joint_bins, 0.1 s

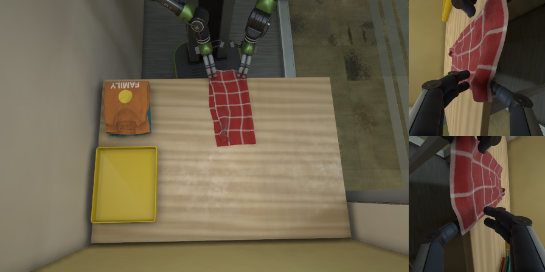R joints -63 -28 93 -18 -49 70, 306 -56 23, 86 12 -49, 50 -8 86, 22, tips 0 -20 144, 12 20 146, -12 20 145. L joints -36 -31 94 1 -41 16, 324 71 23, 80 -36 -49, -50 7 -87, 23, tips 0 20 144, 12 -20 146, -12 -20 146. Torso joints 758. Base. Camera 820 -185 1093, -22 5 -97, 16 99 1

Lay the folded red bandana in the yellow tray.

128 128 128 128 128 128 41 128 128 128 128 128 128 128 128 128 128 128 129 128 128 128 46 128 126 127 128 129 127 128 129 127 128 128 128 128
